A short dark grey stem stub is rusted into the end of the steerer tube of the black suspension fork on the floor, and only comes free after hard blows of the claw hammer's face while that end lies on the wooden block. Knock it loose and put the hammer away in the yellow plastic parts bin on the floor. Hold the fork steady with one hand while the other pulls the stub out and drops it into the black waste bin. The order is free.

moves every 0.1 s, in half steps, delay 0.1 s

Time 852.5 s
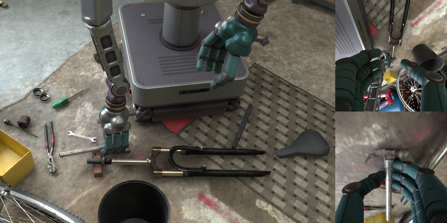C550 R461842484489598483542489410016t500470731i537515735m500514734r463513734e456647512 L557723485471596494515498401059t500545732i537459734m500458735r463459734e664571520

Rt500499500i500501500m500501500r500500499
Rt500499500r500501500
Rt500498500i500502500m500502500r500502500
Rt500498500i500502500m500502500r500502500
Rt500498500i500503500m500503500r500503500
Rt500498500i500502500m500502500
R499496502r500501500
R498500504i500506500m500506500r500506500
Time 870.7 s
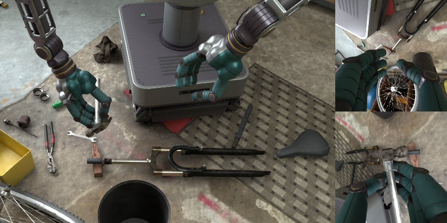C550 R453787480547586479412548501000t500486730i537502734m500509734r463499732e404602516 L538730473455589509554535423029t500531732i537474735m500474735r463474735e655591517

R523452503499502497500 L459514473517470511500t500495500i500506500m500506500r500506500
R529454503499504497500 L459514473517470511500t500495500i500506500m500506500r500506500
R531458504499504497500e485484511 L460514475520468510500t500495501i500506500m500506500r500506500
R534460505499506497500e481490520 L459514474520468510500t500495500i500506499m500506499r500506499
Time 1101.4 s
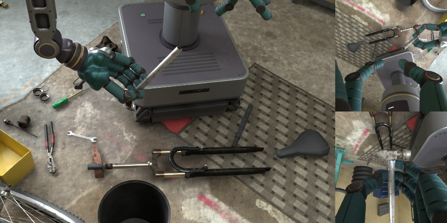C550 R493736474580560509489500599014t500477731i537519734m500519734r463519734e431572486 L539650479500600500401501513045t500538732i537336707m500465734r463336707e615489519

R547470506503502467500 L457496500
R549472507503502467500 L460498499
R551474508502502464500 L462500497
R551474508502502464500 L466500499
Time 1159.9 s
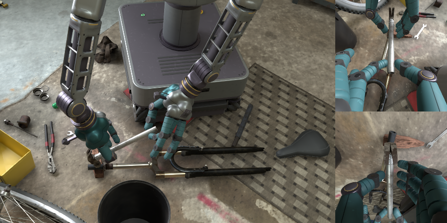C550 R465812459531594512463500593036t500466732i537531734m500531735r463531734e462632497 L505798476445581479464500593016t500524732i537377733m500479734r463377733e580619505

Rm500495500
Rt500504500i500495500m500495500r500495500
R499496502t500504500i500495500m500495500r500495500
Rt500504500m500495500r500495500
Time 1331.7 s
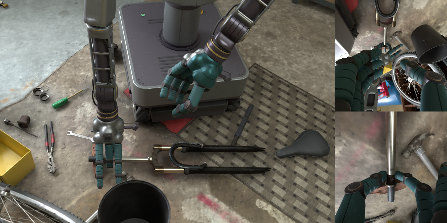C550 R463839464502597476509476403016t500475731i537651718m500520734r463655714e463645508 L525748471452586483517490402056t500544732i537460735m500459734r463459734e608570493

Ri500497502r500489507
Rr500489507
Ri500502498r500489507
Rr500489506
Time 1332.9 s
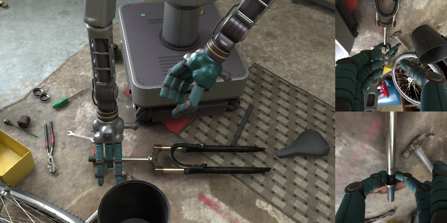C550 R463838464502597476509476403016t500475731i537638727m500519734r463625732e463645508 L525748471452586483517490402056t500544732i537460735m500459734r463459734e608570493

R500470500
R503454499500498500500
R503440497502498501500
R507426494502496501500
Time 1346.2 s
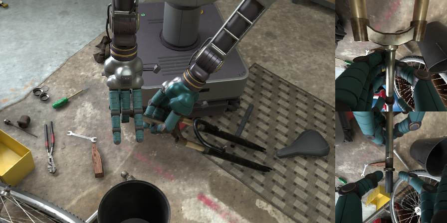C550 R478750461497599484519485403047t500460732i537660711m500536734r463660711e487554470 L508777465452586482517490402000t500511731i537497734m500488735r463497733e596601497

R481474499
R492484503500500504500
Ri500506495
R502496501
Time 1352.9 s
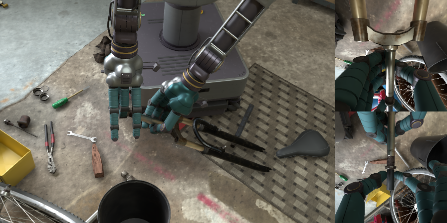C550 R477749461494598484520485403018t500474731i537625732m500520734r463640726e492553471 L508776465452586482517489402000t500511731i537497734m500488735r463497733e596601497

R489490500
R489490500
hold
R491490501
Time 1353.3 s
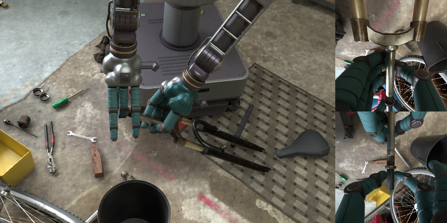C550 R476749461494598484520485403018t500474731i537625732m500520734r463640726e491552471 L507776465452586482517489402000t500511731i537497734m500488735r463497733e595601497

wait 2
R491490501
R489490500
R487488499
R487488499
R487488499
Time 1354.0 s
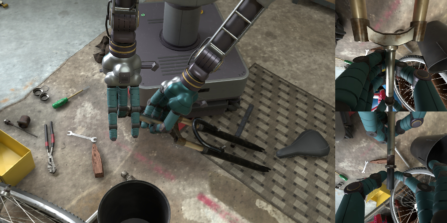C550 R476749461494598484520485403018t500474731i537625732m500520734r463640726e490552471 L507776465452586482517489402000t500511731i537497734m500488735r463497733e595601497

hold
R489490500
hold
hold
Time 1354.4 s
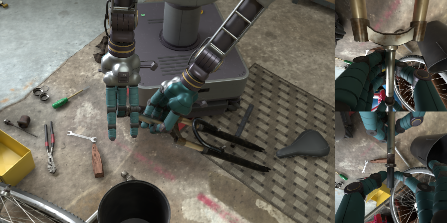C550 R475748461494598484520485403018t500474731i537625732m500520734r463640726e489551471 L507776465452586482517489402000t500511731i537497734m500488735r463497733e595601497

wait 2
R489490500
R487488499
hold
R489490500
hold
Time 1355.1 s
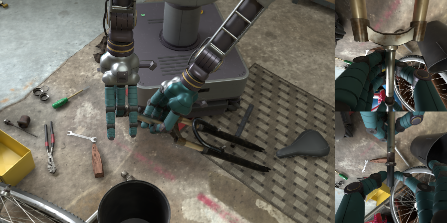C550 R474748461494598484520485403018t500474731i537625732m500520734r463640726e488551471 L507776465452586482517489402000t500511731i537497734m500488735r463497733e595601497

hold
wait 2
R497494501
R502496501t500513495m500479491
R502496501t500504499m500493498r500501500
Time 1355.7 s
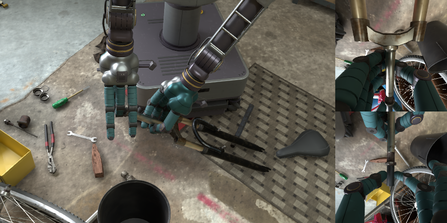C550 R474748461494598484520485403018t500474731i537625732m500520734r463640726e488551471 L507776465452586482517489402000t500511731i537497734m500488735r463497733e595601497

Rt500499500m500501500
Rt500499500m500501500
Rt500498500m500501500r500500501
Rt500498499m500501499r500498502
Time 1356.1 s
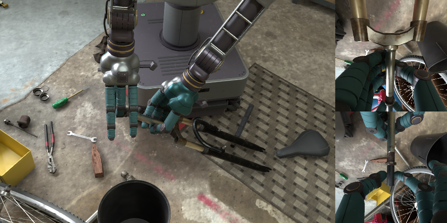C550 R474748461494598484520485403022t500472732i537625732m500522734r463640725e489551471 L508776465452586482517489402000t500511731i537497734m500488735r463497733e595601497

Rt500494500i500507497m500507500r500503498
Rt500488500i500521489m500516500r500510493
Rt500485500i500526485m500518500r500519486
Rt500490500i500524485m500513500r500515489
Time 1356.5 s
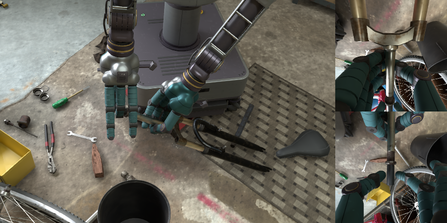C550 R474748461494598484520485403033t500467731i537632729m500528734r463639726e489551471 L508777465452586482517489402000t500511731i537497734m500488735r463497733e596601497

Ri500519486m500506500r500522482
Ri500513490
Ri500507494r500514489
Ri500505495r500509492
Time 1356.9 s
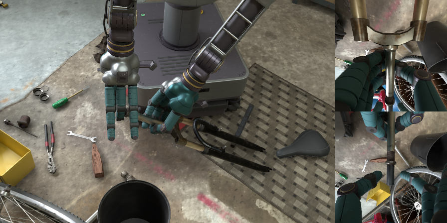C550 R474748461494598484520485403055t500457731i537659711m500541734r463654715e489551471 L508777465452586482517489402000t500511731i537497734m500488735r463497733e596601497

hold
Rr500504496
Ri500505495
Ri500504496
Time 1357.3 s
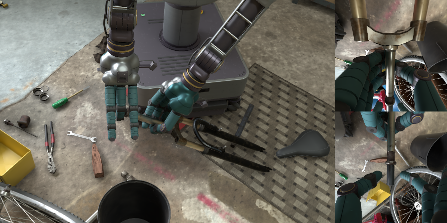C550 R474748461494598484520485403056t500457731i537659711m500541734r463663708e489551471 L508777465452586482517489402000t500511731i537497734m500488735r463497733e596601497

R497484503t500493500m500506500
R491464505t500488500m500512500
R484440507499502497500t500483500i500504496m500517500
R481424510500502496500t500482500i500504496m500518500
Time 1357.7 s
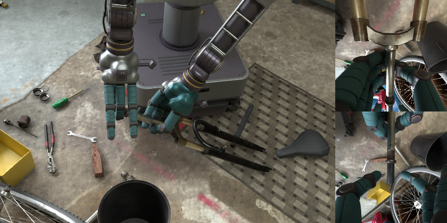C550 R473745461494598484520485403065t500452732i537658712m500546734r463664706e489548471 L508777465452586482517489402000t500511731i537497734m500488735r463497733e596601497

R483424510500504489500t500481500m500518500
R492436510499508480500t500480500i500504496m500518500
R496454509498510473500t500480500i500504496m500519500
R498466510497510471500t500483500i500508493m500515500e328482544
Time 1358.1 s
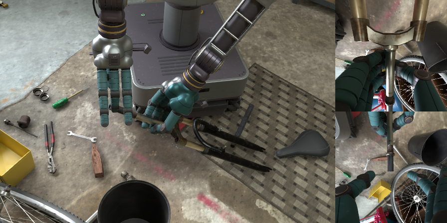C550 R471731463499599483516483403108t500431732i537656714m500567735r463664706e474534474 L508776465452586482517489402000t500511731i537497734m500488735r463497733e596601497

R503470510498510469500e326494554
R505474509498510469500i500509492e325506564
R504480506497510471500t500498500i500506494m500502500e325520573
R506484507497510471500i500505495e330534582
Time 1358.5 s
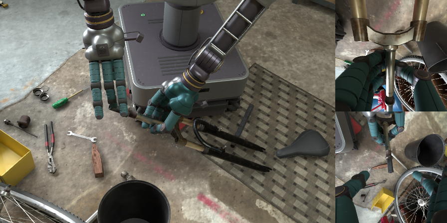C550 R471726465516597481505480402138t500415732i537660710m500582735r463664706e445531483 L508776465452586482517489402000t500511731i537497734m500488735r463497733e596601497

R506490507496510472500i500506495e339546587
R508496507496508472500i500504496e341560597
R510500508496508472500i500505495e350572603
R510502508496510472500i500501499e357584612
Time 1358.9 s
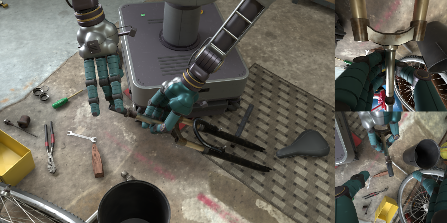C550 R473724466530593478496479402139t500415732i537663708m500583735r463664706e419536496 L508777465452586482517489402000t500511731i537497734m500488735r463497733e596601497

R510504508496510472500i500501499e364596621
R508506507494510472500e373606630
R508506507494510472500e382614640 Le504498500
R509510510494510474500e396628650
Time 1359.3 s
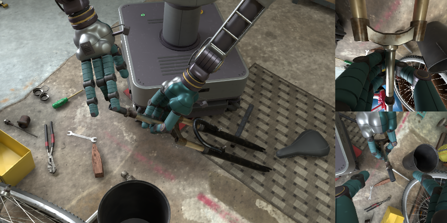C550 R475726468543587476487480403139t500415732i537664707m500583735r463664706e397549514 L508776465452586482517489402000t500511731i537497734m500488735r463497733e596601497

R508510507494512474500e410636657
R510508508494512472500e423646672
R511508509494514467500e442654679
R512514513492514467500e466668683
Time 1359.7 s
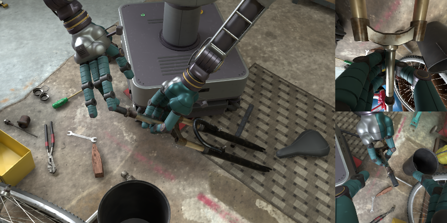C550 R478728469555578472478481404139t500415732i537664706m500583735r463664706e380571540 L508776465452586482517489402000t500511731i537497734m500488735r463497733e596601497

R514516512493516465500e490676688
R514516512494518463500e516676682
R514516512494518463500e538666665
R514518512494518463500e556654644
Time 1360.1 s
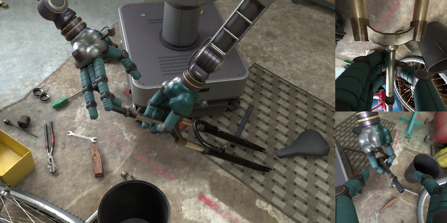C550 R481731472569564465466486407139t500415732i537664706m500583735r463664706e377600572 L508776465452586482517489402000t500511731i537497734m500488735r463497733e596601497

R516518513494518463500
R518518514494518463500
R518518514495516464500
R518518514495516465500e574592556
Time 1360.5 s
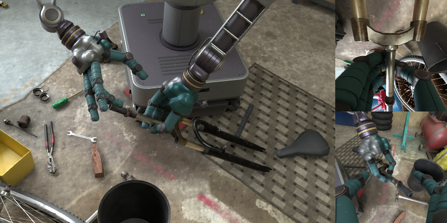C550 R484734474579544456454494411139t500415732i537664706m500583735r463664706e388627595 L508776465452586482517489402000t500511731i537497734m500488735r463497733e596601497

R520516515496516468500e564574535
R518516514497514471500e554558520
R517512511498512473500e543548505
R514510508498510478500e532534496
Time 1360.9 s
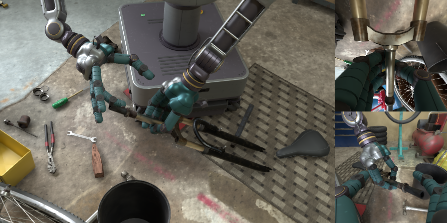C550 R488737476582524447445503416139t500415732i537664706m500583735r463664706e401642604 L508776465452586482517489402000t500511731i537497734m500488735r463497733e596601498

R512508507499506482500e525526493
R508502506500504489500e518518494
Re508508497
hold
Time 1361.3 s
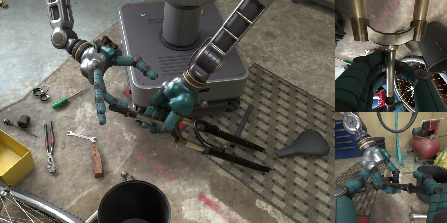C550 R490739477581512443442509419139t500415732i537664706m500583735r463664706e407648604 L508777465452586482517489402000t500511731i537497734m500488735r463497733e596601497

hold
R508502506e499500491
R518508509e499502487
R524512510e502506484
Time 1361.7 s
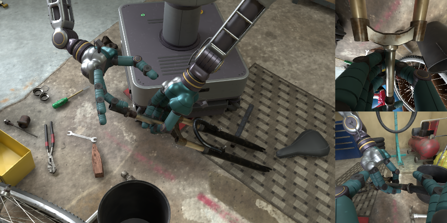C550 R490739477581512443442510419139t500415732i537664706m500583735r463664706e407648604 L508776465452586482517489402000t500511731i537497734m500488735r463497733e596602498

R526512506e505508483
R526508504500498500500e503506482
R526508504e503506482
R524510505e502504484
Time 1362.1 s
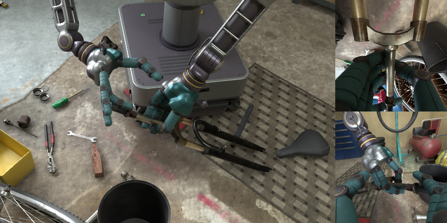C550 R495742479581512443442510419139t500415732i537664706m500583735r463664706e407649601 L508776465452586482517489402000t500511731i537497734m500488735r463497733e596602498

R522506505e502504484
R514502502e501502487
Re499500491
Rr500499501
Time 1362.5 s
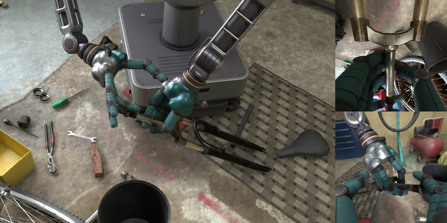C550 R499744479581512443442510419139t500415732i537664706m500583735r463665706e408649599 L508776465452586482517489402000t500511731i537497734m500488735r463497733e596601498

hold
hold
R501496503t500494500m500506500
Rt500489500m500511500
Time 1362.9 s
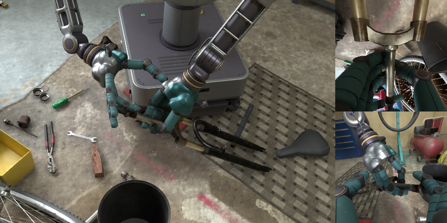C550 R499744479581512443442510419140t500415732i537664706m500583735r463664706e407649599 L508776465452586482517489402000t500511731i537497734m500488735r463497733e596602498

Rt500488500m500512500
Rr500499501
Rt500495500
Rt500498500m500504499
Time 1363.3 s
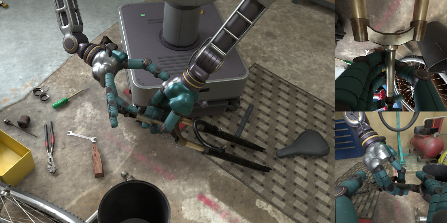C550 R499744479581512443442510419161t500404732i537664706m500593735r463665706e407649599 L508776464452586482517489402000t500511731i537497734m500488735r463497733e596602498

Rm500504499
Rr500498502
R502498501t500496500m500508499
R504498502t500490500m500515499e498500488
R506498500t500495500m500511499r500497503e493496484 Lt500484492
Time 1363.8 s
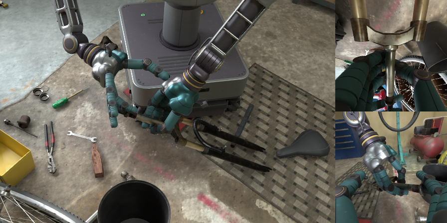C550 R499744479581512443442510419164t500402732i537664706m500594735r463666705e407649599 L508776464452586482517489402000t500511731i537497734m500488735r463497733e596602498

R506498500499500502500t500493500m500515498e490492481
R506498502498498504500t500493500m500519496e492492484
R504498502499498502500t500488500m500522496r500497503e495496487
Rt500492500m500520495
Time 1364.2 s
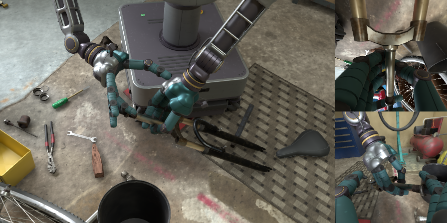C550 R500745479581513443442509419184t500393732i537664706m500605736r463668703e406648597 L508777464452586482517490402000t500511731i537497734m500488735r463497733e596602498

Rm500517495r500495504
Rm500513495r500494506
Rm500511495r500492508
Rm500508495r500490509
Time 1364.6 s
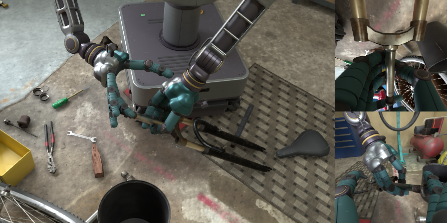C550 R501745479581513443442509419202t500385732i537664706m500617735r463668703e406648597 L508777464452586482517489402000t500511731i537497734m500488735r463497733e596602498

Rr500487511
R499500502500498504500m500509495r500489509
R501502503501498509500r500490509e485486485
R500504504500498511500r500490509e480480481
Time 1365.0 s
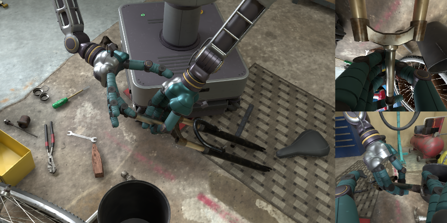C550 R500745480581515443442508419200t500384732i537664706m500612735r463664706e405648597 L508777464452586482517490402000t500511731i537497734m500488735r463497733e596602498

R498504504500498511500m500512494r500489509
R498504504500498511500r500489509
R499504502500498511500
R497504501500498511500r500490509
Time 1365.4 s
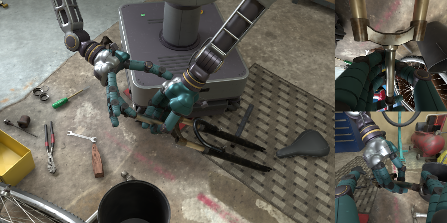C550 R500747480581519444442504418197t500385732i537664706m500610736r463663707e402645595 L508777464452586482517489402000t500511731i537497734m500488735r463497733e596602498

R497502501501498509500m500515494r500489509
Rm500516493r500490509
Rr500490509
Rm500517493
hold
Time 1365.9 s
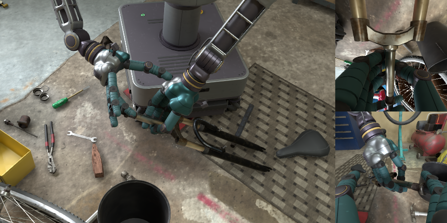C550 R500747480580521444443503418197t500385732i537664706m500610736r463667704e402644595 L508777464452586482517489402000t500511731i537497734m500488735r463497733e596602498

Rm500518492
Rm500518492
Rm500519492r500487511
R496498500
R493498501501498509500m500520492r500486512
R489496500m500520491
R487494499
R486494498498500510500r500487511
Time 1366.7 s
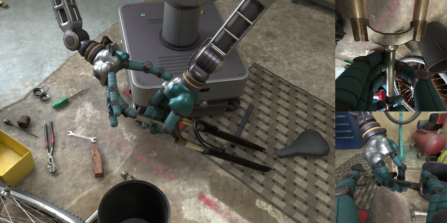C550 R500747480581522445443503418198t500385732i537664706m500611736r463665706e401643594 L508777464452586482517489402000t500511731i537497734m500488735r463497733e596602498

R486494498m500522490
R484494498499502513500
R481492499499502513500m500524490
Rm500524489
